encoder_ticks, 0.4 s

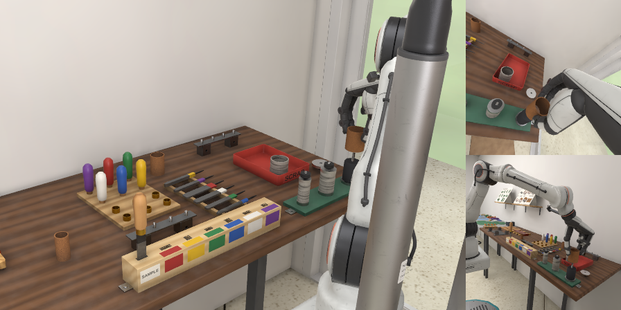R joints 63 23 85 22 59 -83, 468 -528 972, 3 0 -100, 97 -24 3, 46, tips 22 32 177, 34 100 178, 9 99 178, -15 61 79, -31 59 72. Torso joints 419. Base. Camera -352 689 1512, 68 -62 -40, -66 -75 4
2761,2312,3011,2293,2723,1101,46,22,32,177,34,100,178,9,99,178,-15,61,79,-31,59,72,419,0,0,2048

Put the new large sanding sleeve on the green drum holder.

2761,2318,3026,2310,2704,1091,31,23,42,175,33,96,177,9,94,176,-15,62,79,-30,59,73,419,0,0,2048
